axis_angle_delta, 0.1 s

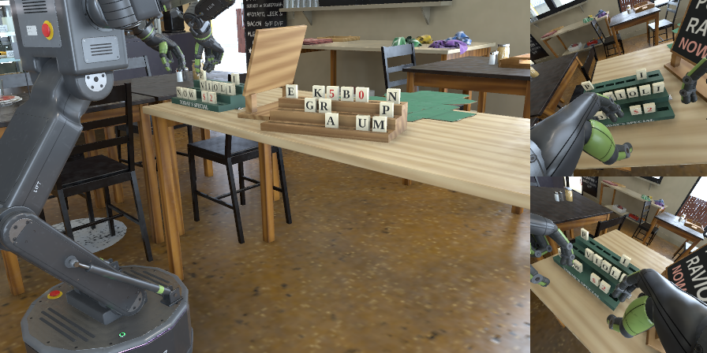R 466 -43 941, -2 35 -94, 99 11 2, 30, tips 14 24 124, 24 69 125, 6 70 125, -10 40 66, -21 39 59. L 470 104 938, 4 -33 -94, -99 -12 0, 46, tips 15 -16 124, 24 -77 125, 6 -77 125, -10 -40 66, -21 -39 59. Base. Camera -754 -1311 1127, 73 61 -32, 63 -78 -4

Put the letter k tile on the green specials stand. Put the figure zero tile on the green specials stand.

right position: -3.3 -2.7 0.0; rotation: -0.14 0.19 0.97 3.1; gripper: 3.1; thumb: 0.0 -0.1 0.0; index: 0.0 0.1 0.0; middle: 0.0 0.1 0.0; ring: 0.0 0.0 -0.1; little: 0.0 0.0 0.0
left position: -0.9 -3.2 0.0; rotation: 0.01 0.02 1.00 3.0; gripper: 4.5; thumb: 0.0 0.0 0.0; index: 0.0 0.0 0.0; middle: 0.0 0.0 0.0; ring: 0.0 0.0 0.0; little: 0.0 0.0 -0.1
base: 0.0 0.0 0.0
